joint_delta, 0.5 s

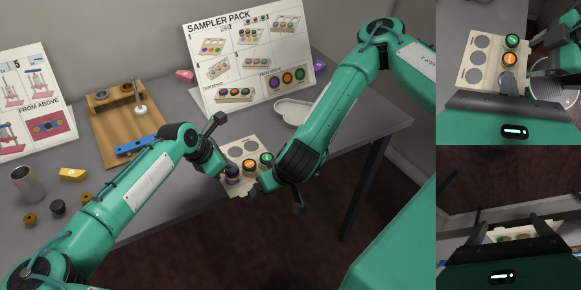R joints 90 29 -112 129 -126 85 -58, 462 -105 -5, 40 -12 -91, 28 96 0, 97. L joints 79 28 -89 97 106 -58 134, 546 -45 52, -16 -60 -78, -96 28 -1, 0. Torso joints 524. Camera 109 334 716, 56 -43 -71, -65 -76 -5

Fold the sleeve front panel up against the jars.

R520508516504528504486500 L496497495495496500500500 T499
